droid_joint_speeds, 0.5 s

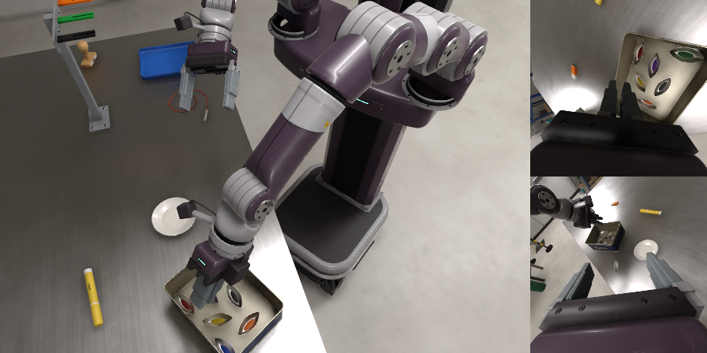R joints 16 -4 33 135 -57 -50 -145, 421 -143 223, 74 46 -50, 35 -89 -29, 94. L joints -9 59 -4 75 -6 18 99, 692 94 117, 54 -5 -84, -84 8 -54, 12. Torso joints 732. Camera 796 321 782, -45 -37 -81, -63 78 -1

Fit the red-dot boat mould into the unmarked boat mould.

[0.00, 0.00, 0.00, 0.00, 0.00, 0.00, 0.00, 0.00, -0.09, 0.19, -0.02, -0.21, -0.04, 0.21, 0.11, 0.87, 0.000]
